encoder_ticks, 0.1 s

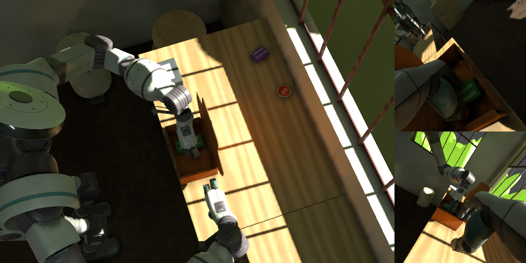R joints 82 72 -67 109 -50 55 108, 590 -247 932, 2 34 -94, 5 94 34, 62, tips 21 17 153, 30 99 154, 6 100 155. L joints 63 38 -51 116 63 -75 -35, 582 39 799, 14 10 -98, 0 99 10, 50, tips 22 -21 153, 30 -91 154, 6 -91 154. Torso joints 443. Base. Camera 461 -679 2644, 8 38 -92, 96 -28 -3
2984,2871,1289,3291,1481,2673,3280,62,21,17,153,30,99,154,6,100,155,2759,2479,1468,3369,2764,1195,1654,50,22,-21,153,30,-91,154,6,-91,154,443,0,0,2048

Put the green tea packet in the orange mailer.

2983,2870,1289,3290,1482,2673,3280,62,22,17,153,30,99,154,6,100,155,2757,2479,1467,3367,2762,1198,1652,48,22,-20,153,30,-92,154,6,-92,154,443,0,0,2048
